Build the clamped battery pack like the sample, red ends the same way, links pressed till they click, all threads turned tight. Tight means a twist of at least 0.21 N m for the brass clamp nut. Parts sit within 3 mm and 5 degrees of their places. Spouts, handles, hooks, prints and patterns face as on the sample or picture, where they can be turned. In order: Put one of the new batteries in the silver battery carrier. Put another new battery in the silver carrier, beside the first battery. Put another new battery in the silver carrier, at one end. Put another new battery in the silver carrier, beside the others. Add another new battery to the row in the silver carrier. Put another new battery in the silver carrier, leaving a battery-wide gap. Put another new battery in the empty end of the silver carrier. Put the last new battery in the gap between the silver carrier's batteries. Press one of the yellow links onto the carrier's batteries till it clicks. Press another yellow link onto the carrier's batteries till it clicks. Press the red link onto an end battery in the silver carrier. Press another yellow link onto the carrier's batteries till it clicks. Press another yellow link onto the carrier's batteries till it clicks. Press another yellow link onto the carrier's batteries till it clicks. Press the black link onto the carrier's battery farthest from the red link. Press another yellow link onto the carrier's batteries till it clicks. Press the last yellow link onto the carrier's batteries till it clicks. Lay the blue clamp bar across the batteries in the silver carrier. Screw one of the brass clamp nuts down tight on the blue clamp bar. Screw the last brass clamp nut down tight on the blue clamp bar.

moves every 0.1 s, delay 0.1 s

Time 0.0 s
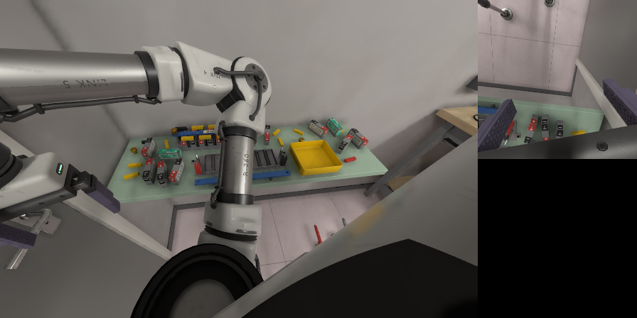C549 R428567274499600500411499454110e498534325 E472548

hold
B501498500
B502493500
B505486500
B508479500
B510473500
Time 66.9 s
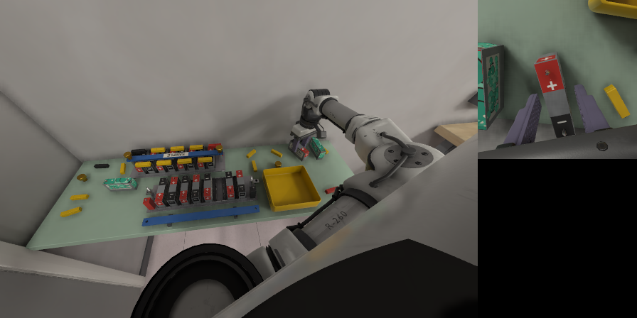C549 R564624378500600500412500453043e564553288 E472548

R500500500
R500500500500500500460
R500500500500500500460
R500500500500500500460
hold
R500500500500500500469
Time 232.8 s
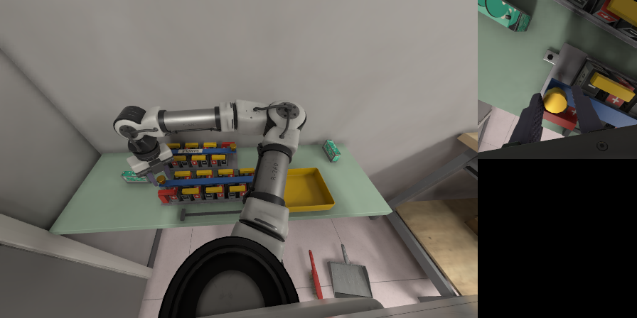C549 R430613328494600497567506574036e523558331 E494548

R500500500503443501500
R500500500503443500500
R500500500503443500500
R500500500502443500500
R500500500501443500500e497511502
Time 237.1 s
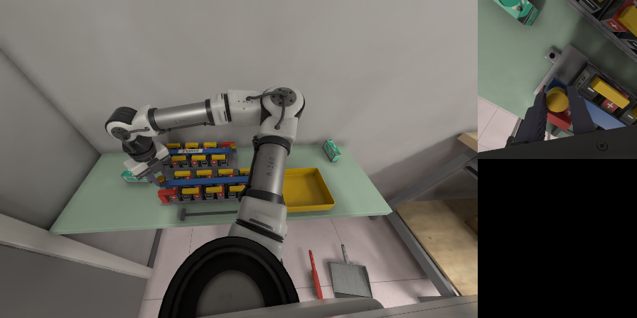C549 R430613328499600500571501571026e520548329 E494548

R501500501501557499500
R501500501501557499500e499500500
R501500501501558499500e499503501
R501500501500557499500
R501500501500556499500e499502501
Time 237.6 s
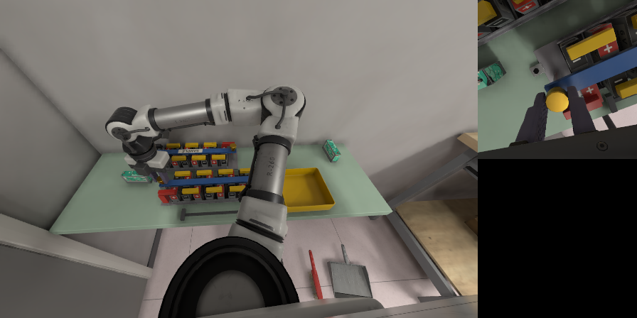C549 R430613328499600500596501473026e520548329 E494548

R501500501501552499500e499503501
R501500501500545499500
R501500501500532499500
R501500501500520499500
R501500501500510499500
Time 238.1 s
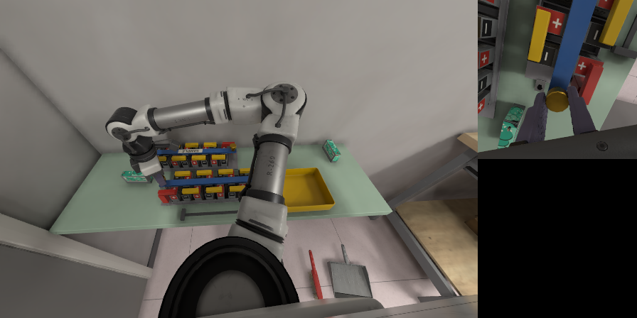C549 R430613328499600500549501413026e520546329 E494548

hold
hold
R501500501500500499510
hold
R501500501500499499500
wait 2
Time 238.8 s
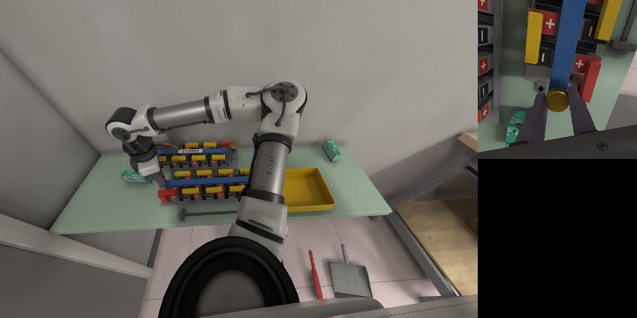C549 R430613328499600500544501410032e520545328 E494548

hold
R500500500500498500500
R500500500500491500500
R500500500500482500500
R500500499500466500500
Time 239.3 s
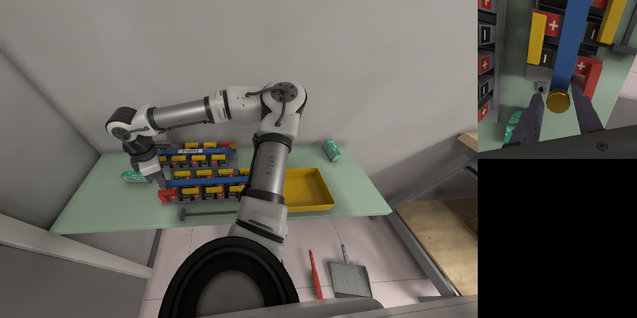C549 R430613328500600500549500413036e520545328 E494548

R500500499500453500500e501516505
R500500500500446500500
R500500500499444500500
R499500500499443500500
R499500500500442500500e499517505
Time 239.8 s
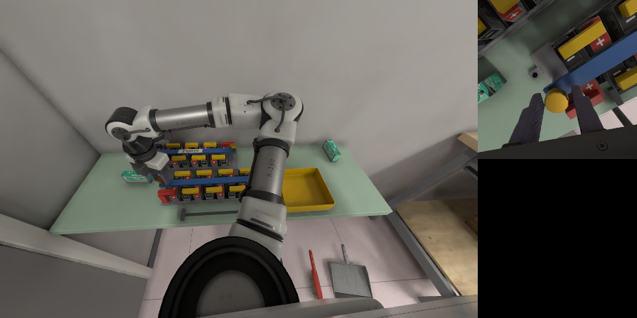C549 R430613328500600500598500478036e520552331 E494548

R500500500500443500500
R500500500500443500500
R500500500500443500500
R500501500499443500500
R500501500499443500500e498517503
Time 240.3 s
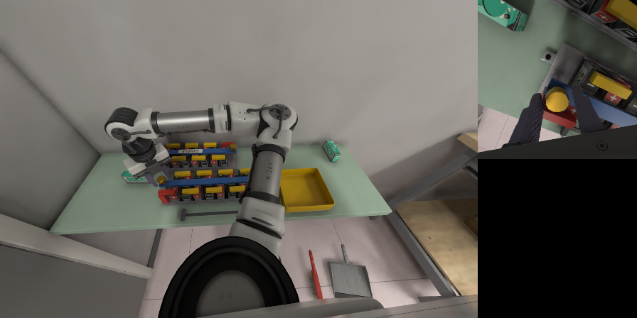C549 R430613328500600500567500574036e519560333 E494548

R500500500499443500500
R500500500500443501500
R500500500500443501500
R500500500499443500500
R499500500499442500500
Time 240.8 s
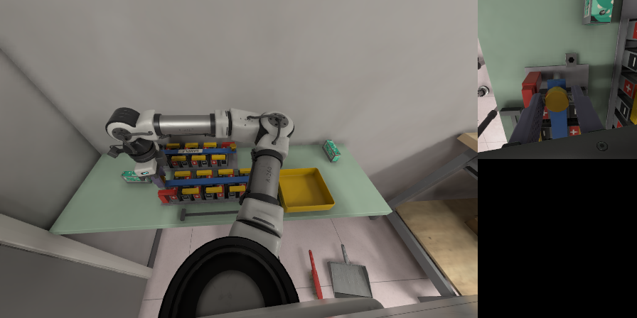C549 R430614328499600500468499595036e519567334 E494548

R500500500500442500500e499499500
R500500500500443500500e502492499
R500500500500443500500
R500500500499443500500
R500500500499443500500
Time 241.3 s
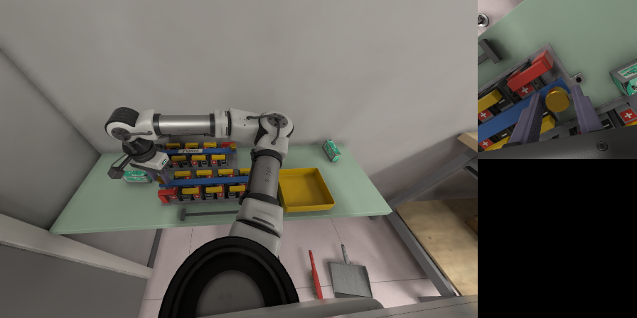C549 R430613328500600500402500518036e519567334 E494548

R500500500500444500500e502494499
R500500500500448500500
R500500500500455500500
R500500500499468500500
R500500500500480500464
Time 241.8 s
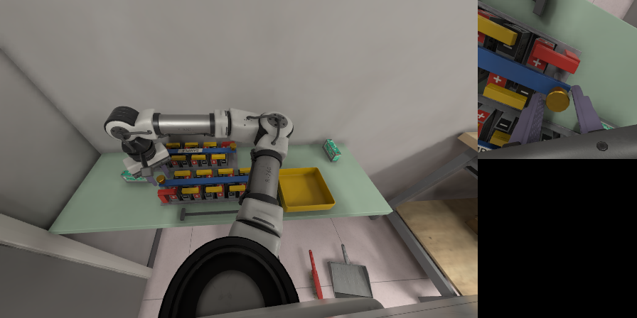C549 R430613328500600500429500429036e519567334 E494548

R500500500500490500500
hold
hold
hold
R500500500
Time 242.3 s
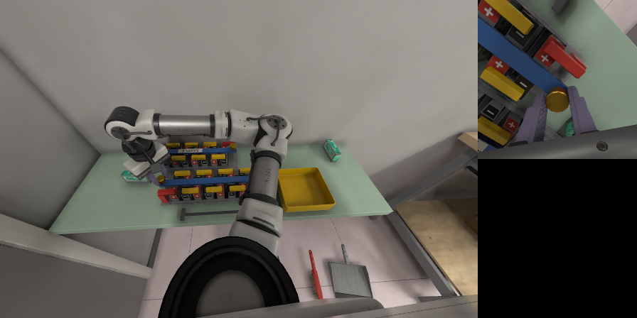C549 R430613328500600500444500417026e519568334 E494548

hold
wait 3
R500500500500509500500
R500500500500520500500
R500500500500535500500
R500500500500547500500
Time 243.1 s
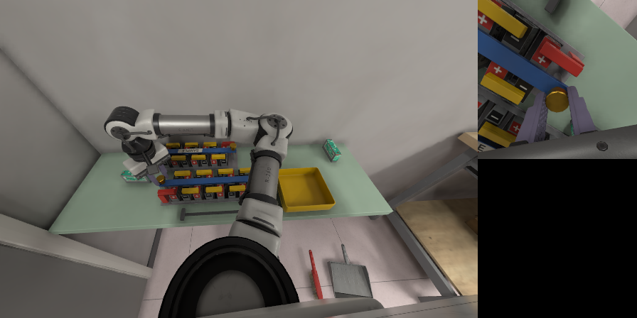C549 R430613328500600500433500426026e519568334 E494548

R500500500501554500500
R500500500501556499500
R501500500500557499500
R501500500501557499500
R501500500501557499500
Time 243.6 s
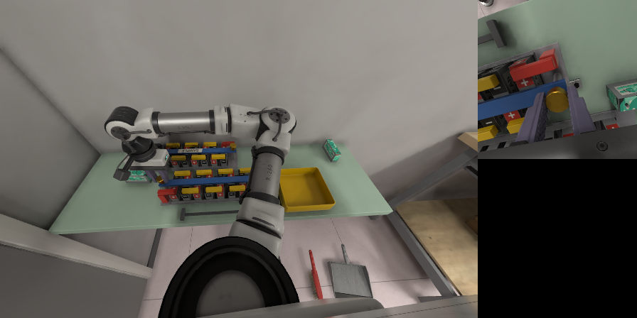C549 R430613328499600500401499513026e520562333 E494548

R501500500500557499500
R501500500500558499500
R501500501500558499500
R501500501500557499500
R501500501501557499500
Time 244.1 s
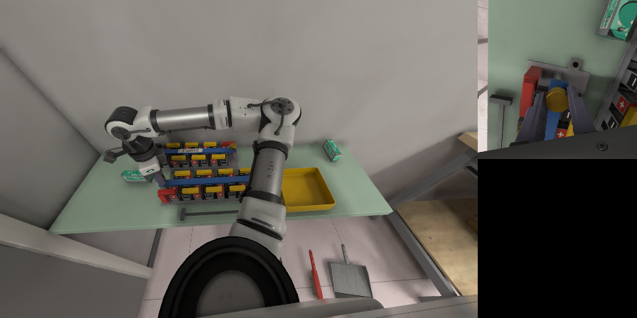C549 R430613328499600500463500593026e520554331 E494548

R501500501501557499500
R501500501500557499500
R501500501500558499500e499491498
R501500501501558499500e499500501
R501500501501557499500
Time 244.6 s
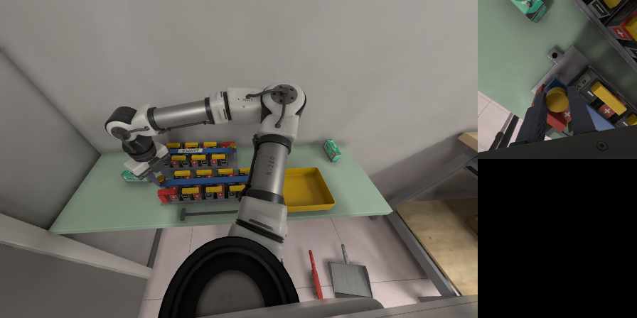C549 R430613328499600500563501578026e520547329 E494548

R501500501501557499500e499502501
R501500501501557499500e499502501
R501500501500557499500e499498500
R501500501500557499500e499502501
R501500501500557499500
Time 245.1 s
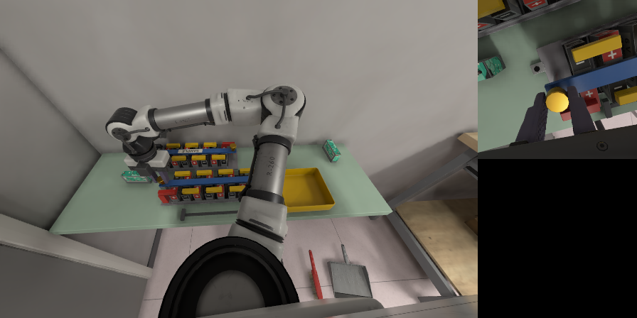C549 R430614328499600500599501484026e520547329 E494548

R501500501500552499500
R501500501500545499500e497487496
R501500501500533499500
R501500501500520499500
R501500501500509498500
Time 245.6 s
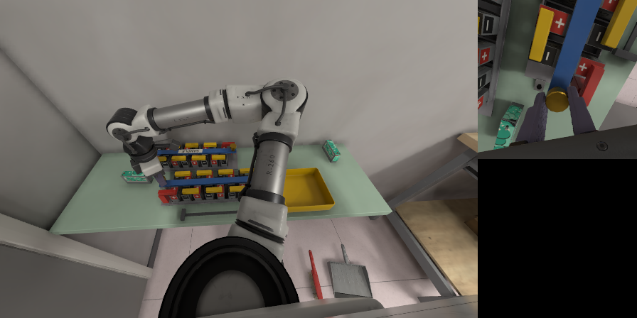C549 R429614328499600500555501417026e520544328 E494548

hold
R501500501500500499500
hold
R501500501500500499510
hold
hold
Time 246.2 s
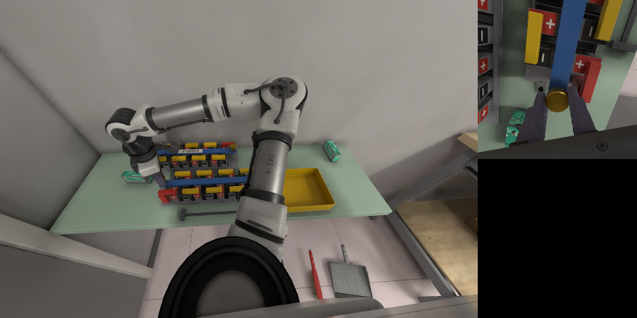C549 R429614328500600500544500410026e519542327 E494548

hold
R500500500500498500500
R500500500500491500500
R500500500500481500500
R499500500500466500500
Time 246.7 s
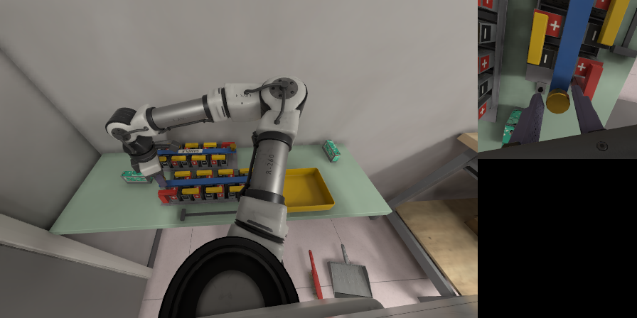C549 R430614328500600500552500414036e519543327 E494548

R499500500499453500500e502518506
R500500499499446500500
R500501500500443500500
R500500500500443500500
R500500499499443500500
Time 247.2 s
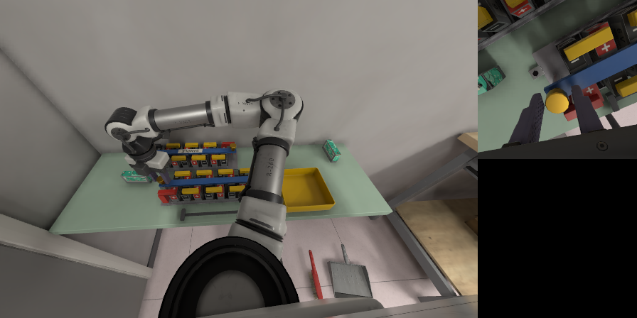C549 R430614328500600500599500489036e519550330 E494548

R500500500499443500500
R500500500499443501500e501518504
R500500500500443501500
R500500500500443500500
R500500500500443500500
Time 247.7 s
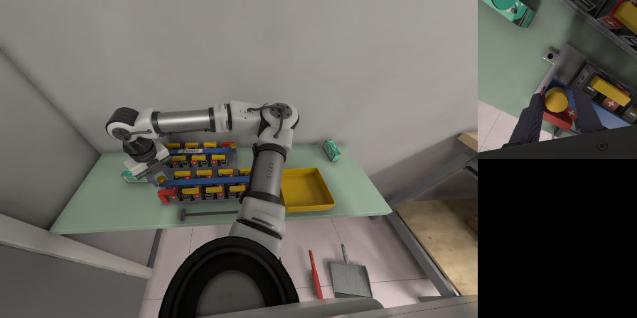C549 R430614328500600500559500581036e520559332 E494548

R500500500500443500500
R500500500499443500500e498516503
R500500500499442500500
R500501500499442500500
R500500500500443500500
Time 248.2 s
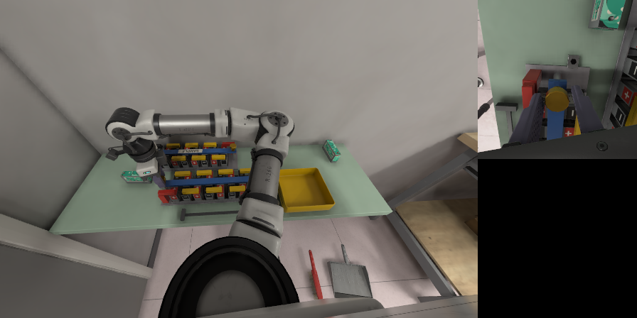C549 R430614328500600500458500591036e519566333 E494548

R499500500500443500500
R499500500499443500500
R500500500499443500500e502494499
R500500500499443501500
R501500499500443500500
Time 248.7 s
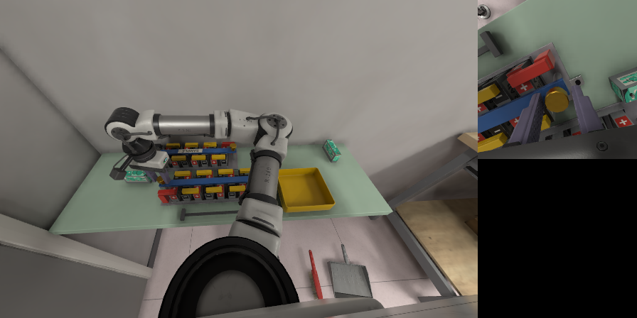C549 R430613328500600500400500508036e519568334 E494548

R500500500500444500500
R500500500499448500500
R500500500499455500500e500498500
R500500500500468500500e503485498
R500500500500480500464
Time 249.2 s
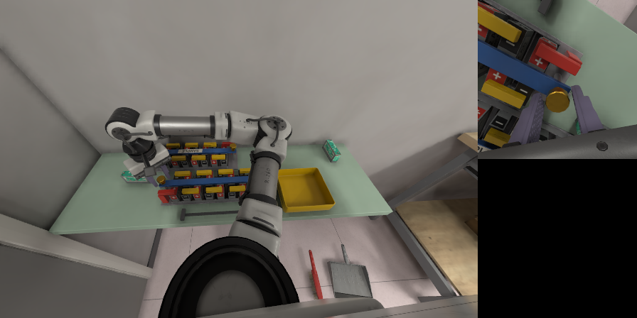C549 R430614328500600500434500425036e518570334 E494548

R500500500500490500500
hold
hold
hold
hold
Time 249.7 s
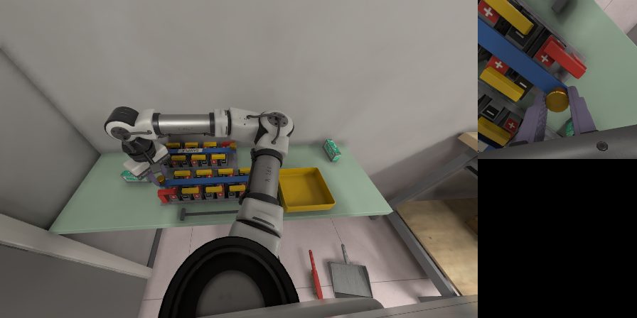C549 R430613328500600500444500417026e519566334 E494548

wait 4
R500500500500509500500
R500500500500520500500
R500500500500534500500
R500500500501547500500
R501500500501554500500
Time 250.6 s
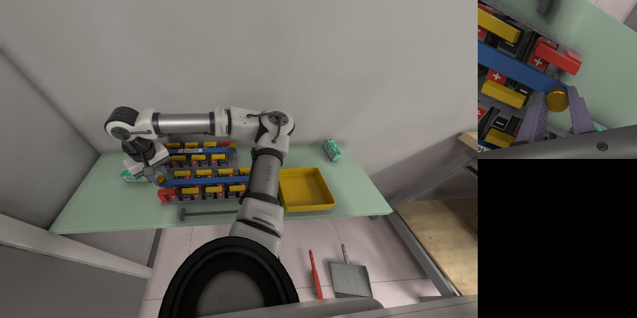C549 R430613328500600500423500436026e519564333 E494548

R501500500501557500500
R501500500500557499500
R501500500500557499500
R501500501501557499500
R501500501501557499500
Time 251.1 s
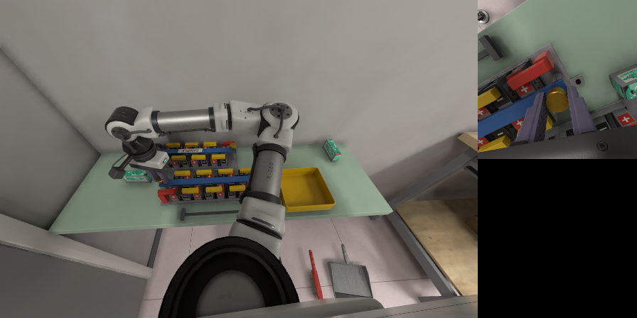C549 R430613328499600500406499533026e520558332 E494548

R501500501500557499500
R501500501500558499500
R501500501500558499500
R501500501500557499500
R501500501500557499500e498486497
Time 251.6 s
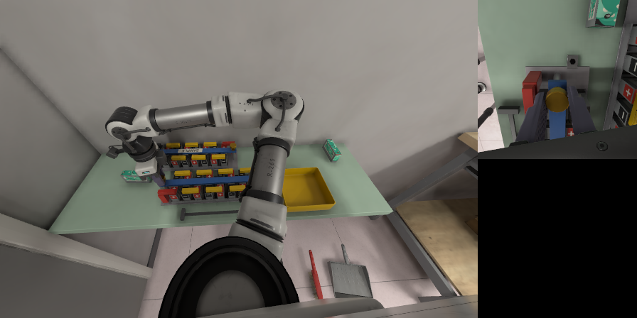C549 R430613328499600500483500599026e520550330 E494548

R501500501500557499500e499500501
R501500501500557499500
R501500501500558499500e498496499
R501501501500558499500e499503501
R501500501500557499500
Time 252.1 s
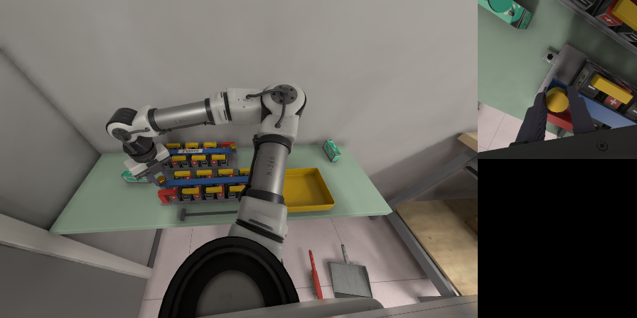C549 R430614328499600500578501563026e520547329 E494548

R501501501500557499500e499502501
R501501501500557499500e499504502
R501501501500557499500e498496499
R501501501500556499500e498502501
R501501501500552499500e499503501
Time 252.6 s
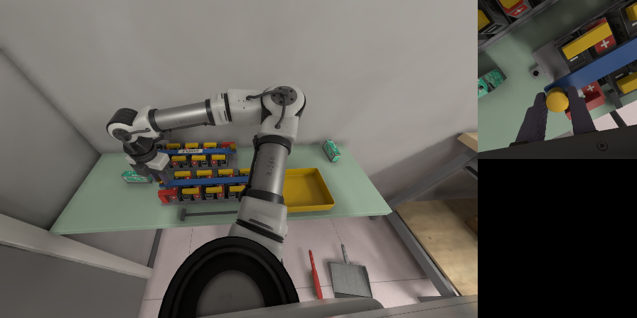C549 R429614328499600500593501463026e520547329 E494548

R501501501500545499500
R501501501500533499500
R501501501500520499500
R501500501500510499500
hold
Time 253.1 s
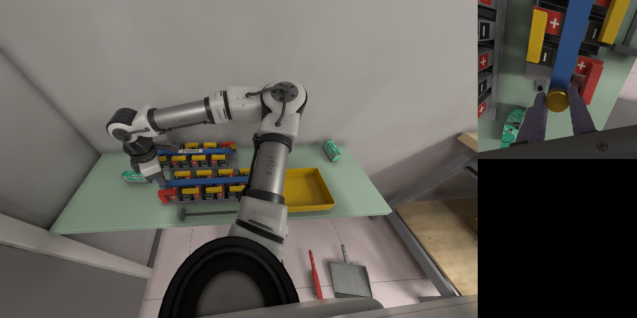C549 R429614328499600500547501412026e520545328 E494548

hold
R501500501500499499510
hold
hold
hold
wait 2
